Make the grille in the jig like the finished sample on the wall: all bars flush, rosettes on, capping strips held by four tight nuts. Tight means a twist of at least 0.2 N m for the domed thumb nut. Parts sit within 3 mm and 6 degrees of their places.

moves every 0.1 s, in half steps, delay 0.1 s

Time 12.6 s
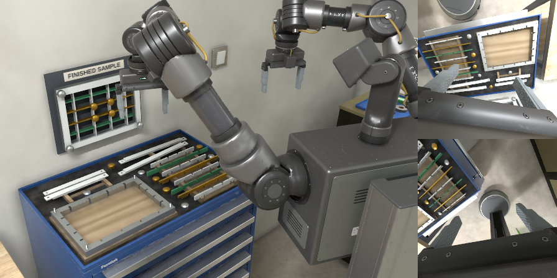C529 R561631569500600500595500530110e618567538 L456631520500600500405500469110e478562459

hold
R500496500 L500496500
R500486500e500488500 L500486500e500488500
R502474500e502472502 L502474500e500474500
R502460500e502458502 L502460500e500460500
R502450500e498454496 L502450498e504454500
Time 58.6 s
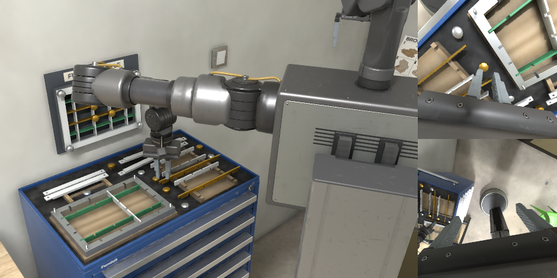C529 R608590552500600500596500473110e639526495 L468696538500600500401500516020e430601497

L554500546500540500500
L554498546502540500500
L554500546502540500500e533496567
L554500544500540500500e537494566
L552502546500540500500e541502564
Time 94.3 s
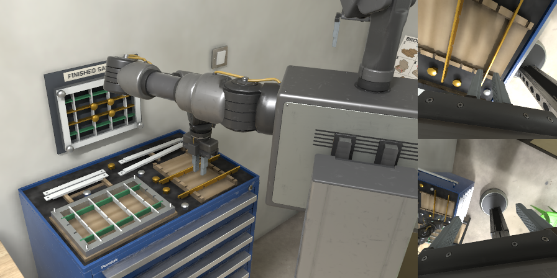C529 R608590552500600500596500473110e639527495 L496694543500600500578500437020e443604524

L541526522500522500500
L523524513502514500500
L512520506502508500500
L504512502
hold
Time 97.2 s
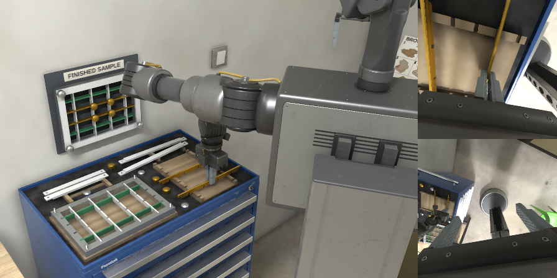C529 R608590552500600500596500473110e638527495 L506707548500600500566500425004e453612534

L478448489
L461444480
L445448474
L425460465
L412474456
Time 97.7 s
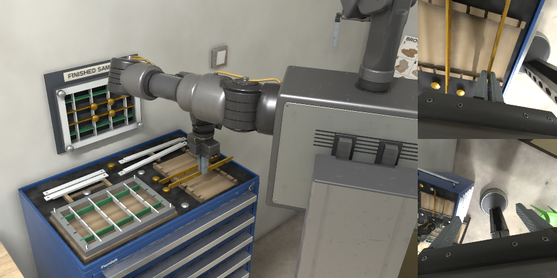C529 R608590552500600500596500473110e638527495 L497695544500600500566500425004e445606527

L404486454
L402496452
L400500452
L400500450
L398498450
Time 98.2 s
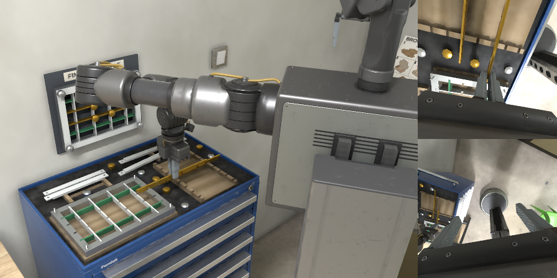C529 R608590552500600500596500473110e638527495 L476693534501600500566499424004e431602501

Re500500502 L398498452e475488385
L398500452
L400500452
L400504452
L406508454
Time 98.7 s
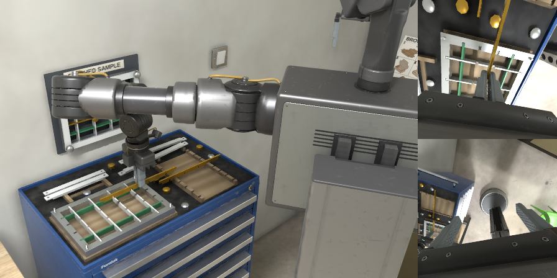C529 R608590552500600500596500473110e639527495 L448693520501600500565499424004e425598473

L416518458e501500440
L429526465e502502460
L447530476502500502500e501504474
L461532482e500502490
L478528491e500508498
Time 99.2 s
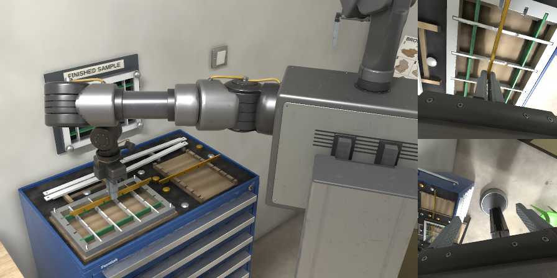C529 R608590552500600500596500473110e639527495 L430699512500600500566500424004e425597460

L490524496
hold
hold
hold
L500500500
hold
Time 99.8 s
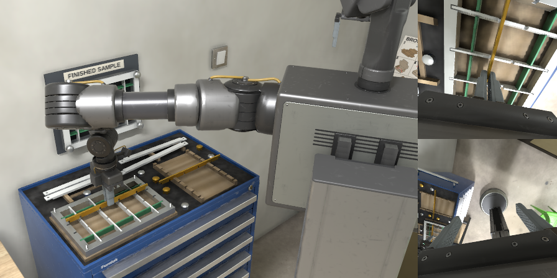C529 R608590552500600500596500473110e639527495 L428703511500600500566500424004e425598460

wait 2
L502500500
L504500500
L504504500
L502508500
L500512500
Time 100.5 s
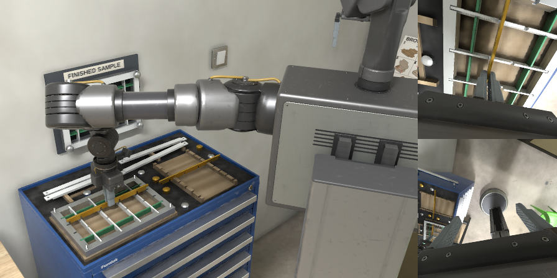C529 R608590552500600500596500473110e639527495 L428703511500600500566500424004e425598461

L500512500
L500510500
L502506500
L502502502
hold
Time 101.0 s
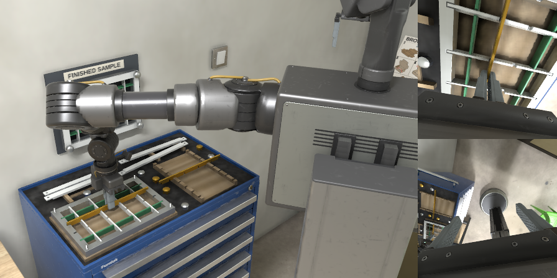C529 R608590552500600500596500473110e639527495 L428706511500600500566500424004e425599462

L500500502
L498500500
L498500498
L498500496
L500502496
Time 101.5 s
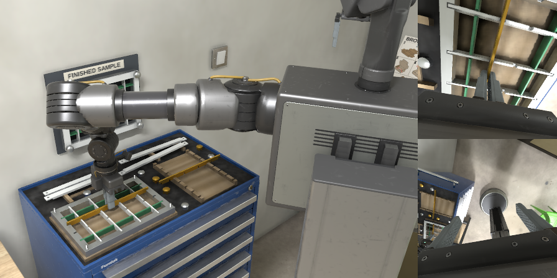C529 R608590552500600500596500473110e639527495 L428706511500600500565500424004e425599463

L502502496
L504502498
L504500500
hold
L504500502
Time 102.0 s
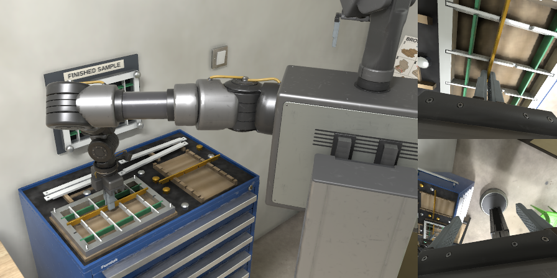C529 R608590552500600500596500473110e639527495 L428707511500600501566501425004e425599462

hold
L502504500
L500506500
L500510500
L500510500
L500510500
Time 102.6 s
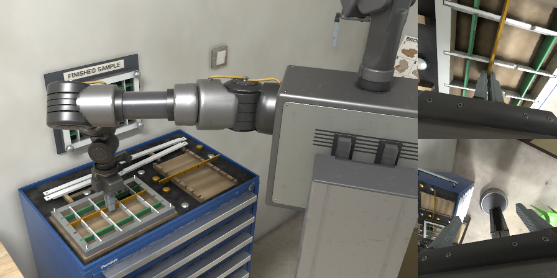C529 R608590552500600500596500473110e639527495 L428708511500600500566500424004e425599463

L500510500
hold
L498502502
L500502500
hold
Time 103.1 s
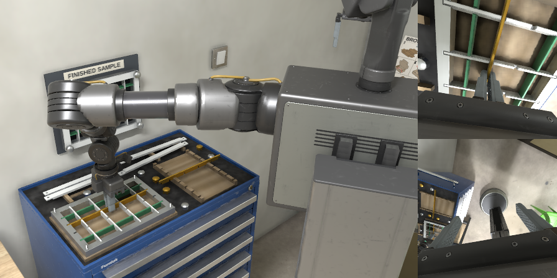C529 R608590552500600500596500473110e639527495 L428708511500600500566500424004e425599464

hold
hold
hold
L500502500500500500516
L502502500
hold
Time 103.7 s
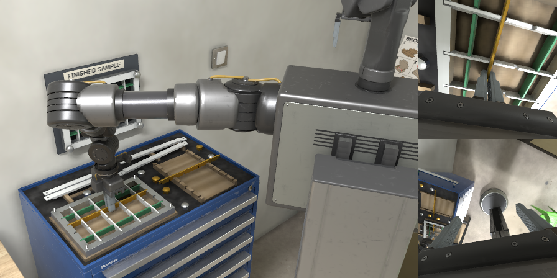C529 R608590552500600500596500473110e639527495 L428708511500600501566501425004e425599464

hold
hold
L502490500
L504478500
L510466508
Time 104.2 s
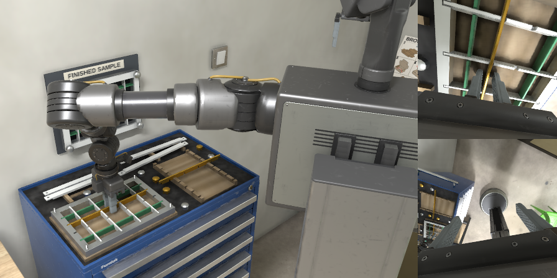C529 R608590552500600500596500473110e639527495 L428709511500600500566501424020e425599464

L521462517
L537460534
L550460546
L562468559498500500500
L571480569e503514578
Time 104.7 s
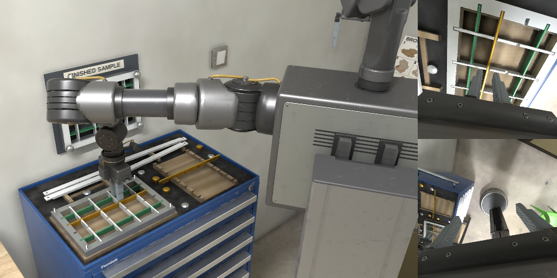C529 R608590552500600500596500473110e639527495 L433700515500600501566501425020e425597466

L577492573e506518588
L581496577
L581498575
L585500576
L583500574
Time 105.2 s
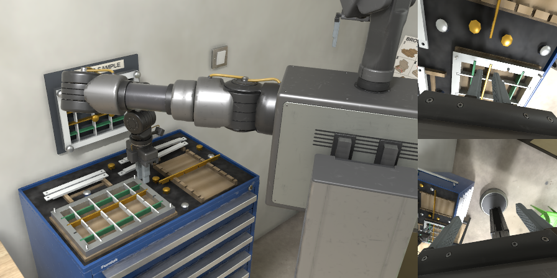C529 R608590552500600500596500473110e639527495 L453696535500600500566500425020e427600488

L583500576
L581500575
L581500575
L575504571e550504590
L571510567e554500586
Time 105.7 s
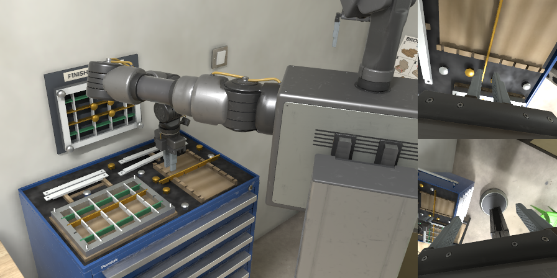C529 R608590552500600500596500473110e639527495 L473696554500600500566500425020e436603513

L560512555e547504566
L550514544e542510554
L535514531
L521514521
L510508508
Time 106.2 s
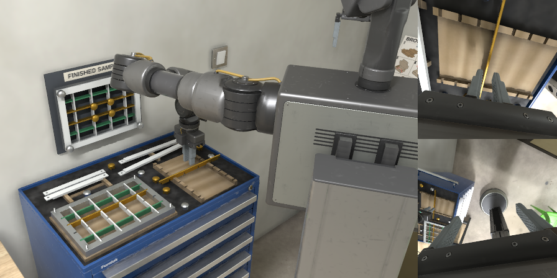C529 R608590552500600500596500473110e639527495 L487700567500600500566500425020e448605530

L504506502
hold
hold
hold
hold
hold
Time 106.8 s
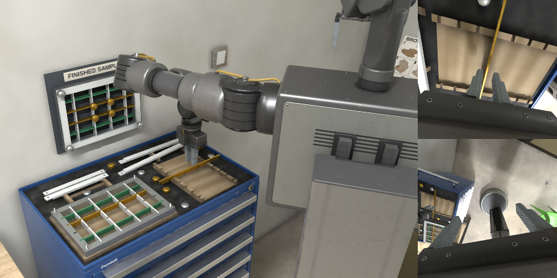C529 R608590552500600500596500473110e639527495 L489701568500600500566500425020e449605531

L500504500
L500510500
L500518500
L500524500
L500526500
L498524500
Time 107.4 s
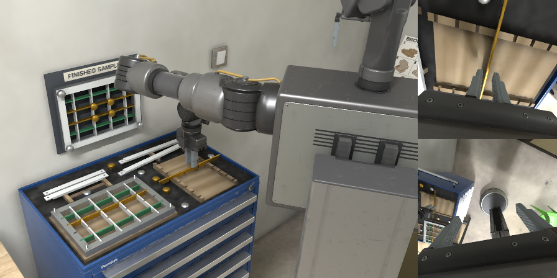C529 R608590552500600500596500473110e639527495 L489704568500600500566500424020e450607532

L498518498
L500512500
L502506500
hold
hold
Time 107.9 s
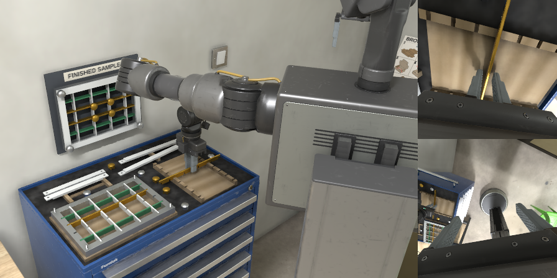C529 R608590552500600500596500473110e639527495 L488708568500600500566500425020e450609532

hold
L500500500500500498480
hold
hold
hold
hold
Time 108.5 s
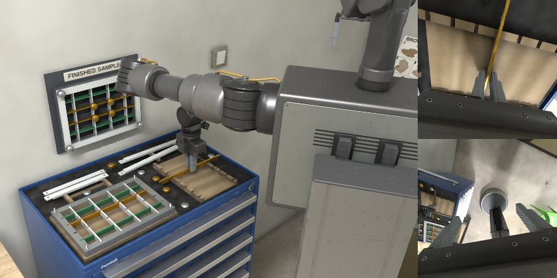C529 R608590552500600500596500473110e639527495 L488709568501600500566499425005e450609532

hold
L500492498
L500478498
L496464494
L489454486
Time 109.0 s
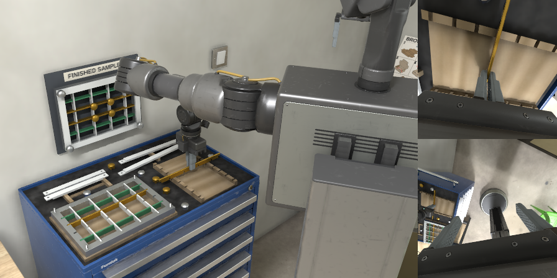C529 R608590552500600500596500473110e639527495 L488707568501600500566500425004e450608531

L479446473
L470444461
L456452446
L445468434
L437482421
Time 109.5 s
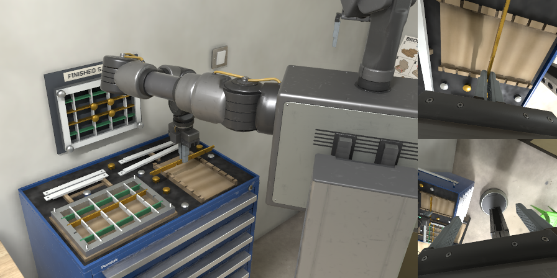C529 R608590552500600500596500473110e639527495 L481694559501600500566500425004e442603522

L433492415
L430498413
L429500415
L431498415
L431498415e473494389
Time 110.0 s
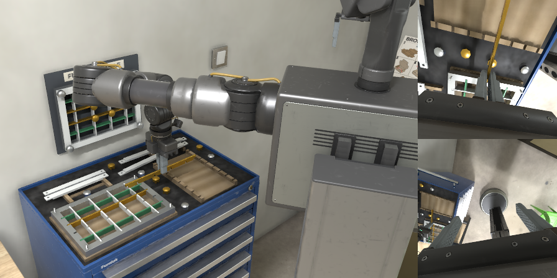C529 R608590552500600500596500473110e639527495 L464693539501600500566500424004e430601498

Re500500500 L431500415e479496387
L431500415e485490387
L431500415e494472396
L431506415e498470400
L437512423e504484414
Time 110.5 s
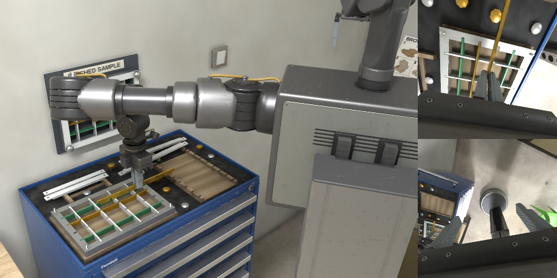C529 R608590552500600500596500473110e639527495 L449693520501600500566499425004e425598470

L449522436
L458530448
L468532461
L479530475
L491526488
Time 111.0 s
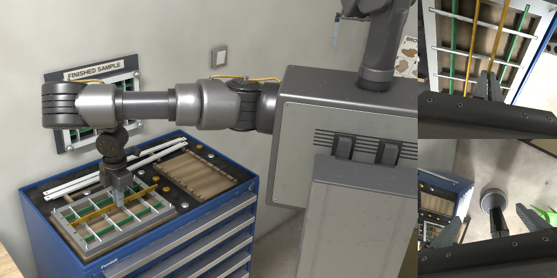C529 R608590552500600500596500473110e639527495 L436699504501600500566499424004e426595455

L496518496
hold
hold
hold
hold
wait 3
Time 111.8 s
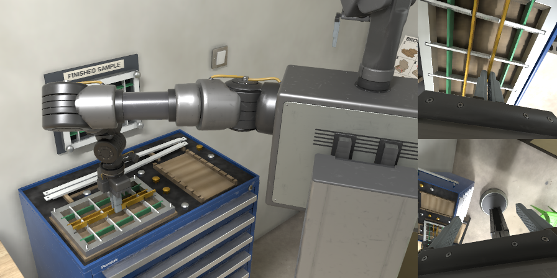C529 R608590552500600500596500473110e639527495 L435702503501600500566499425004e426596455

L502500500
L502502500500500502500
L502506500
L502508500
L500510498
L500512498e500508498
L500512500e500510498
